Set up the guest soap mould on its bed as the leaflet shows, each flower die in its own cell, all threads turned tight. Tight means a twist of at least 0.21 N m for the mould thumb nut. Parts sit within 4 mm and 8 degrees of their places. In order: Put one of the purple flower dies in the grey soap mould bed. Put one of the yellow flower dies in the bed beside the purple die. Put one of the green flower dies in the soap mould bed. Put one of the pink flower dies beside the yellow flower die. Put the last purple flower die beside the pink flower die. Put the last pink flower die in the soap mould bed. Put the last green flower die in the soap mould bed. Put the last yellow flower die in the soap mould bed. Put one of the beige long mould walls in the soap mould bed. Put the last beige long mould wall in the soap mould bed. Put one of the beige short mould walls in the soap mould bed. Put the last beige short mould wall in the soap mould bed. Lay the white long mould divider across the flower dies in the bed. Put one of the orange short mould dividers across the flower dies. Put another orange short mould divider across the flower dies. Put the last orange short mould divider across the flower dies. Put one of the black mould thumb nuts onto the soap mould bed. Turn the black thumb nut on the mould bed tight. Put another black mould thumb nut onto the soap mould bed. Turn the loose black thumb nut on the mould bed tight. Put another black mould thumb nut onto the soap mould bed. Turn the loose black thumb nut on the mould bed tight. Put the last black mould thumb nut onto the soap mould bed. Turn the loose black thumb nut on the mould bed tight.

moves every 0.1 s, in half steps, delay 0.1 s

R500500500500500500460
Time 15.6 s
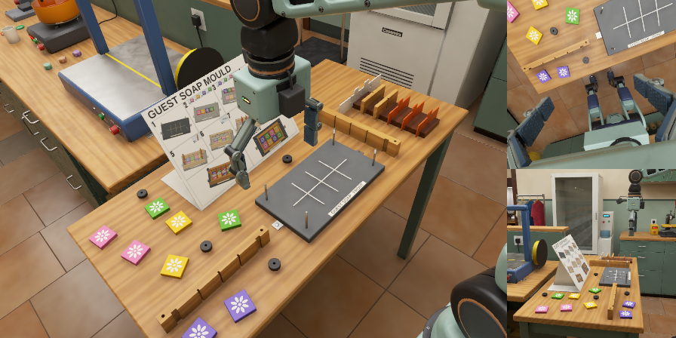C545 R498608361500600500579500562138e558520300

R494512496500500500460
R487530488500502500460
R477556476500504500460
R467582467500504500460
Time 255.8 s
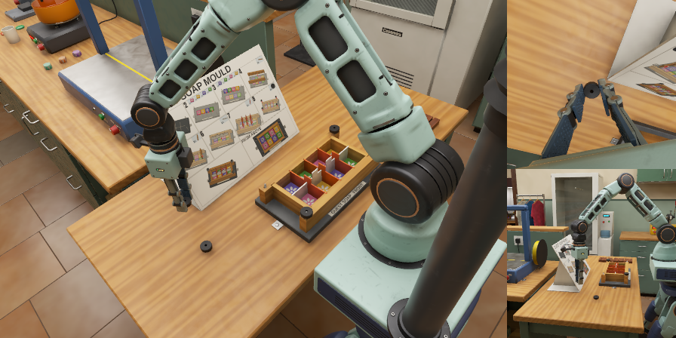C545 R440666396499600501513499599028e506544390

R616474510499440496500
R618474522499438496500e598460495
R616474535499438498500
R608476542499440498500
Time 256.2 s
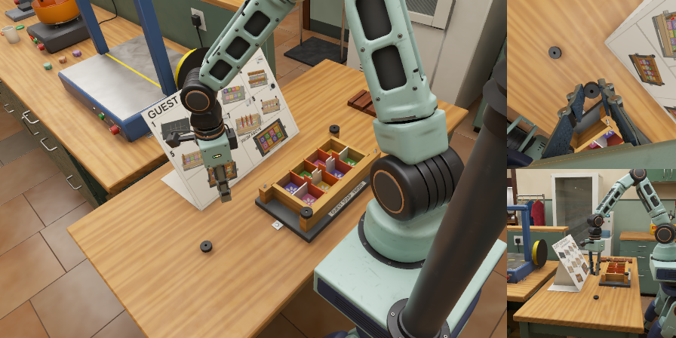C545 R463661397500600501472499596028e527533388

R596488544499444498500
R583502543499452498500
R550520527499470498500
R521528512499484498500
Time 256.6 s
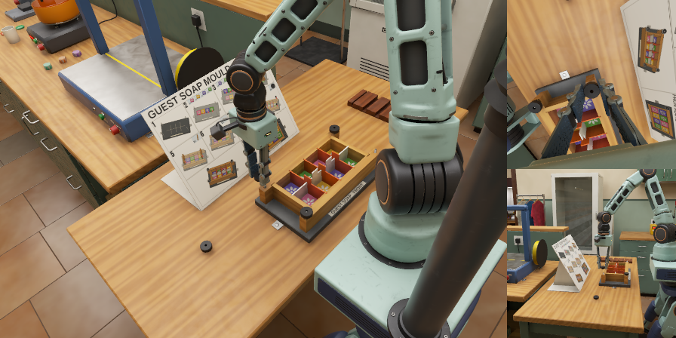C545 R485659406499600501435499576028e544528384

R505520502
R501508502
hold
hold
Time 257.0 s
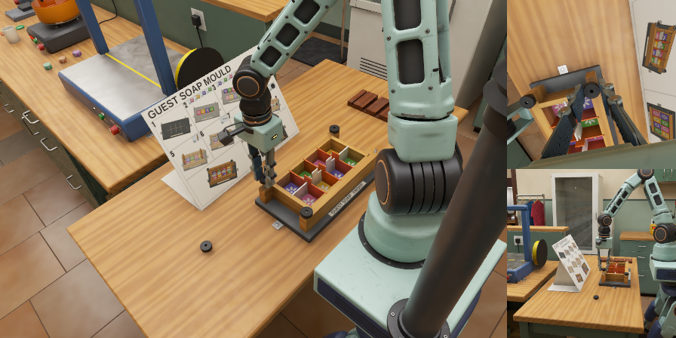C545 R488663407500600501430500572028e544529387

hold
R500504500
R500508500498500501500
R500512500
R500512500498500501500
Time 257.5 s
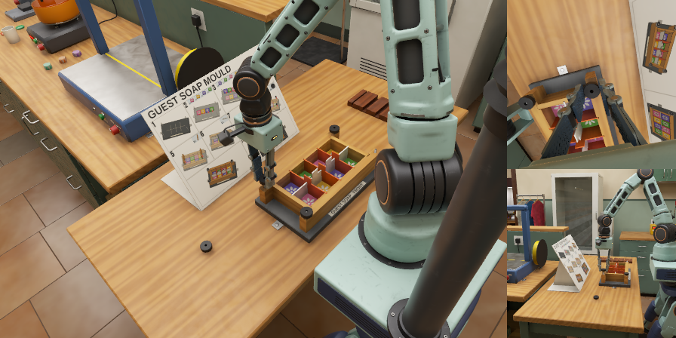C545 R488664407500600500430500572028e544530388

R502512499
R502512499
R500510500
hold
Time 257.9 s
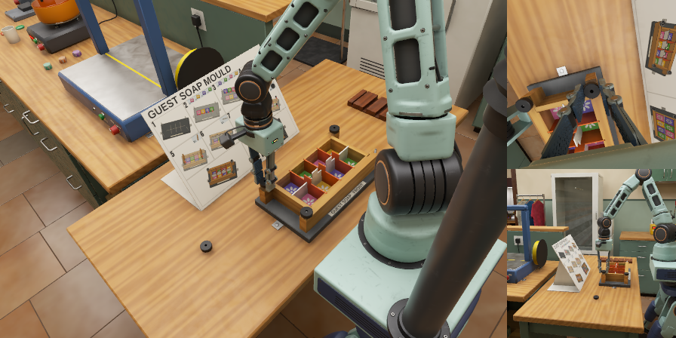C545 R488667407499600499430500572028e543531391

hold
R500502500499550498500
R502502499499600498500
R502502499501618497500
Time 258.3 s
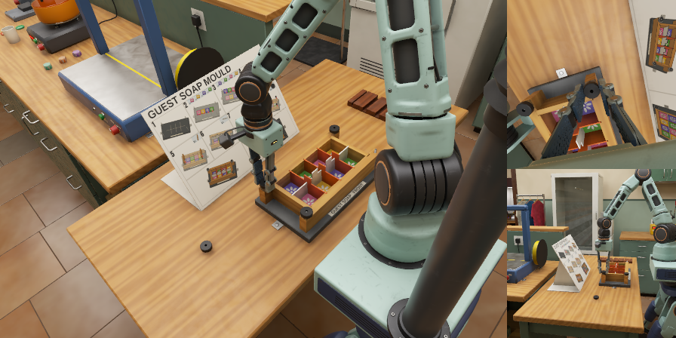C545 R488667407500600499434500575028e541531390

R502502499499618496500e477492478
R504502499499620496500
R504502499499620498500
R503502497499618498500
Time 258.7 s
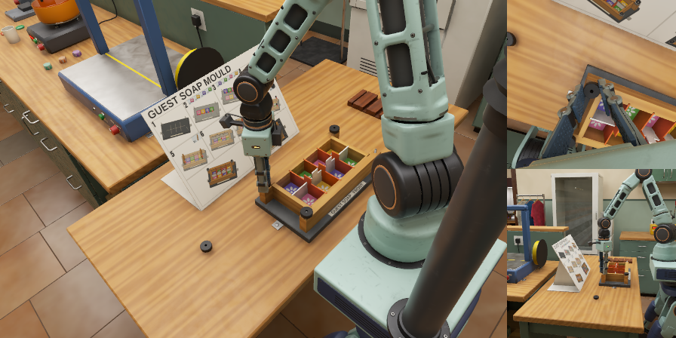C545 R487667408500600499516501599028e536529384

R503504497499616498500
R503504497499618496500
R503504497499618496500e485500488
R503504497499618498500
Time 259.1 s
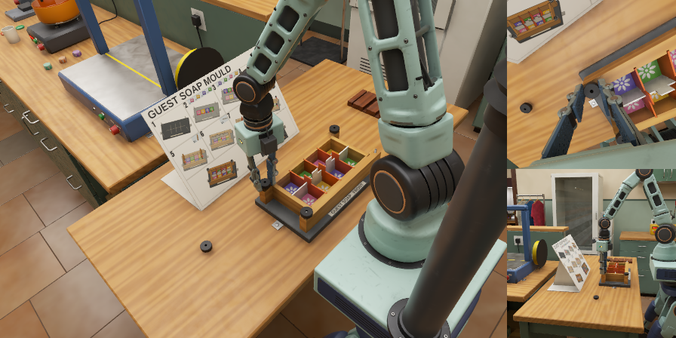C545 R487667408499600500587501549028e532528379

R502504495499620498500
R502504495499618498500
R501504496499618498500
R501504496499620498500
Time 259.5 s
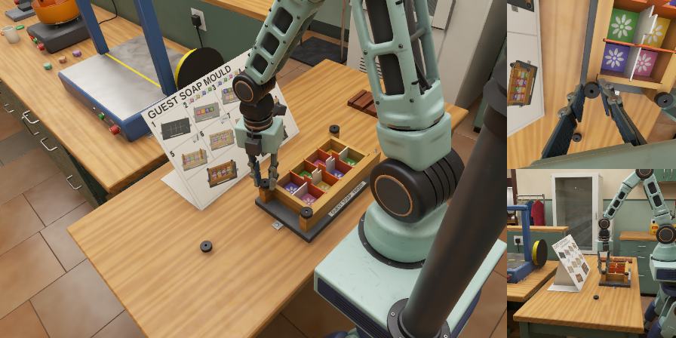C545 R488667408499600500593500463028e529527376

R501504497499604498510
R501504497499520498500
R499502498499430498500
R498500501498390501500e516500522
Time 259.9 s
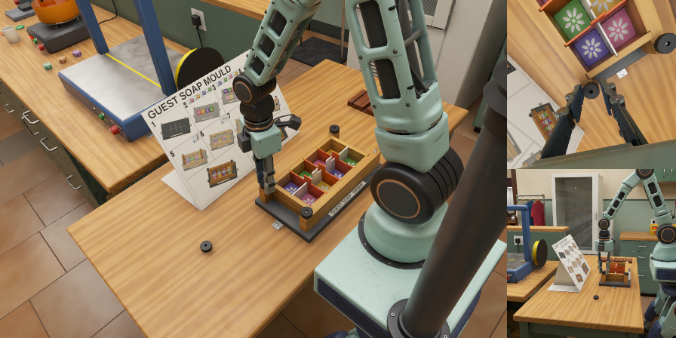C545 R488668407500600500548500412038e526527373

R498500501499384503500
R500500500499384503500
R499500498501382502500
R500500500501382502500
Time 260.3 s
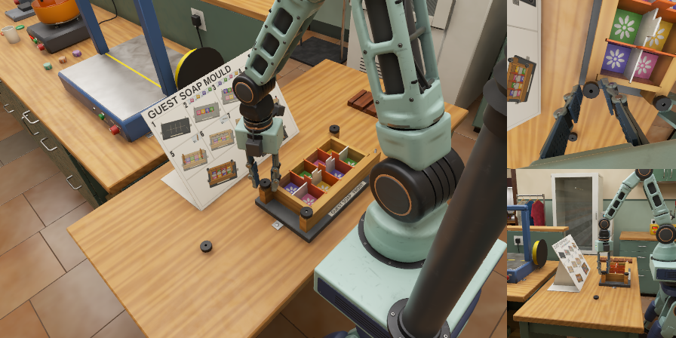C545 R488668408500600499595500469038e530528377

R500498500500384500500
R500498500500384500500
R498500501499382503500
R500502500499382503500e521506529
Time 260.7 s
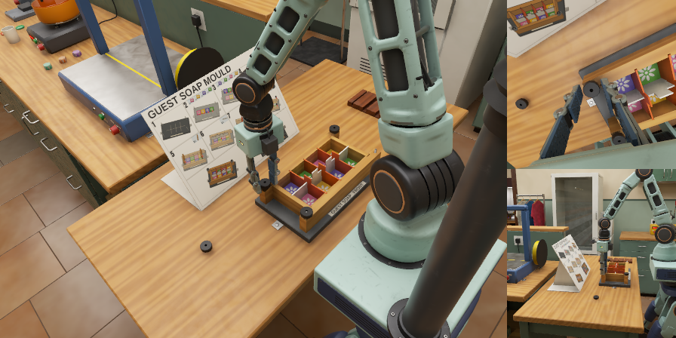C545 R488667407500600500577500564038e533528381

R500500500501382502500
R500500500501382502500
R500500500500384500500
R498498501501382502500
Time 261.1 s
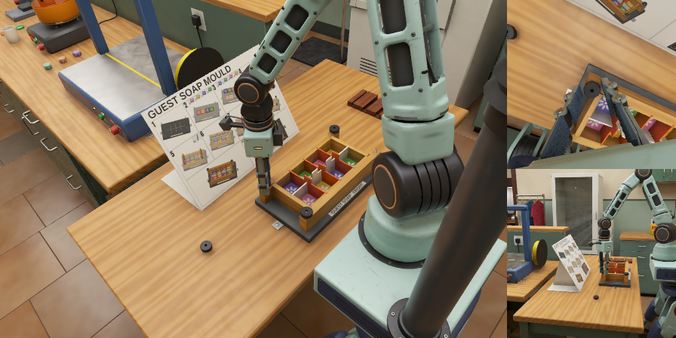C545 R488668407500600499498501600038e538529386

R498500501501384502500e528514532
R500500500501382502500
R500500500501384502500
R500500500501384502500
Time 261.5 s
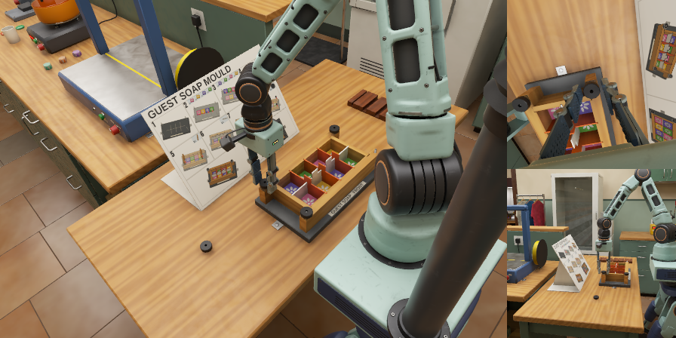C545 R488668408500600499420500560038e544532393

R500500500501384502500
R498500501501382502500
R500500500501400502486e529528541
R500500500500482500500
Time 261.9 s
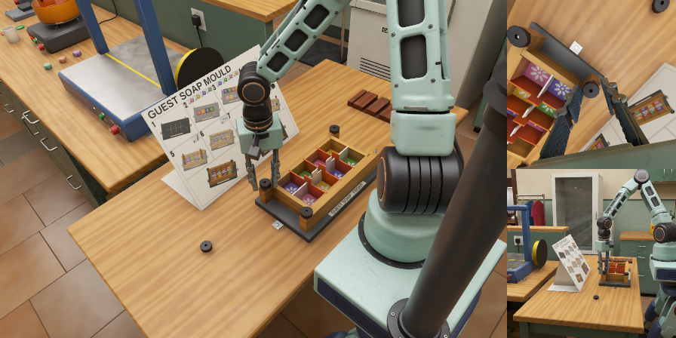C545 R488668407500600499403500476038e550537401

R502500499499572498500
R499500496499612498500
R499502496499620498500
R499502496499620498500
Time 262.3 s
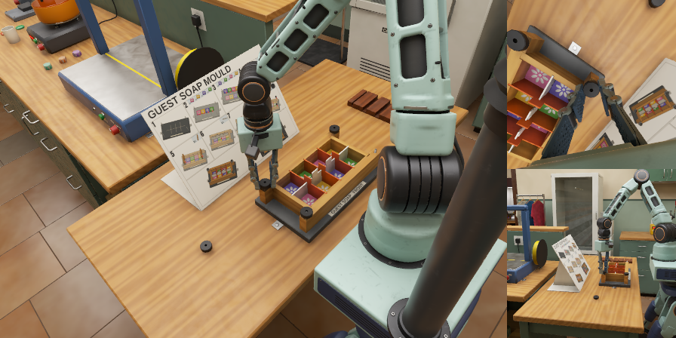C545 R488668408500600499400500504027e548535398

R499502496499622498500
R499502496499620496500e473488471
R499502496499618496500
R499502496497620499500
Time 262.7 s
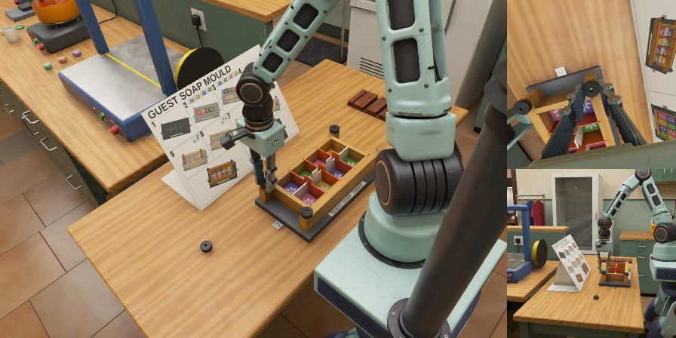C545 R488667408500600500441500580027e542531390

R499502498497614499500
R499502498497586499500
R499502498499556498500
R499502498499544498500
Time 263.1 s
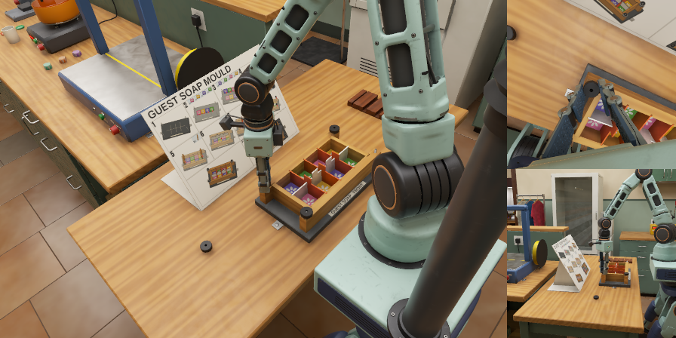C545 R488667408500600500510500599027e537529384

R499502498497540499500
R499502498498538501500
R499502498500546500500
R499504498499572498500
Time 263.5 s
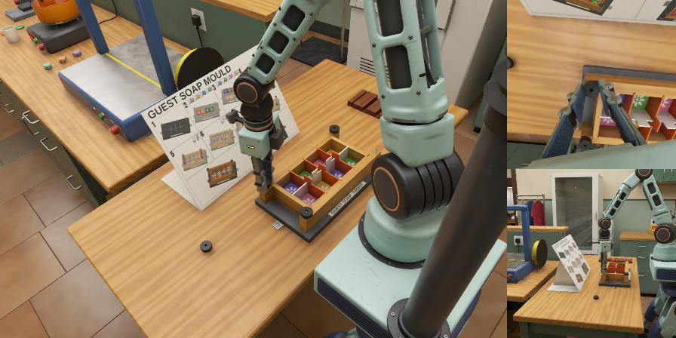C545 R488667408500600500542500591027e535528383

R499504498499602498500
R500504500499616498500e485498488
R500504500499618498500
R502504499499620498500
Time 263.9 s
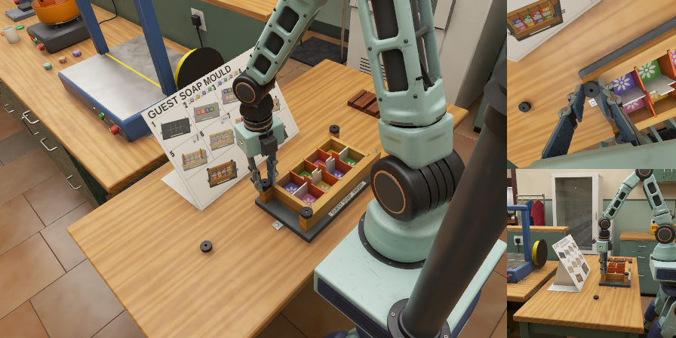C545 R488667408500600500587500550027e532528380

R502504499499620498500
R502504499499618498500
R502504499499620498500
R502504499499620496500
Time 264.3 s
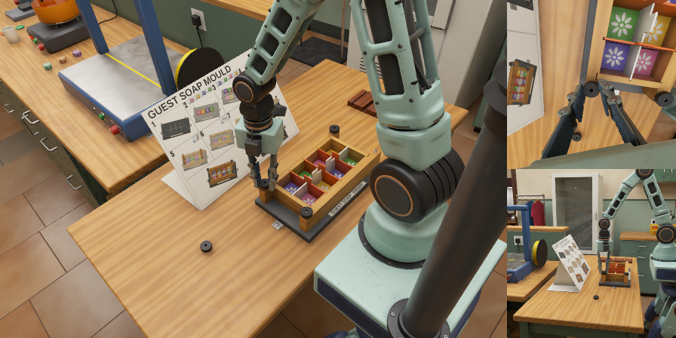C545 R487667407499600499593501463027e529527376

R504504499499612496500e487502492
R504504499499568498500
R504504499499524498500
hold
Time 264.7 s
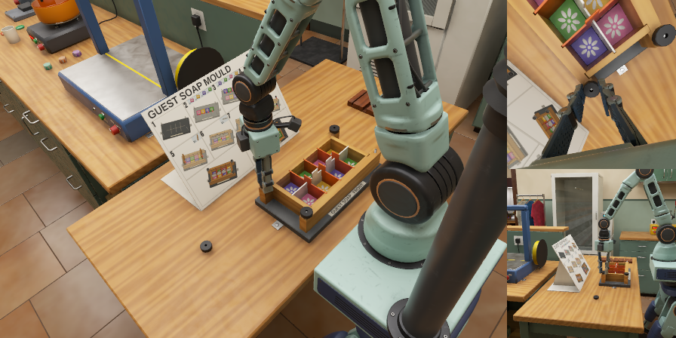C545 R487667408499600500533500406027e526527373

hold
R500500500500500500500
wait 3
R502502499499450498511
R504504499499400498500
